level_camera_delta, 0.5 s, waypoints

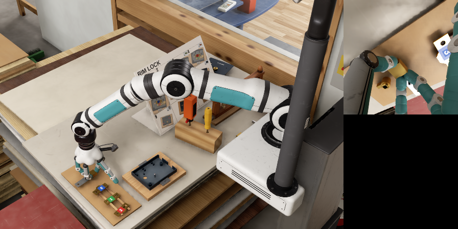R -313 1271 1165, 0 100 0, -70 0 -72, 18, tips 0 -22 146, 104 -34 137, 7 12 146, -8 12 146, -104 -34 137. Base. Camera 1303, 0 64 77, 100 0 0

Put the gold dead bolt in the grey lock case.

R587464511500501500485t500519490i490503507m494485491r506486491l512504508 B500500500
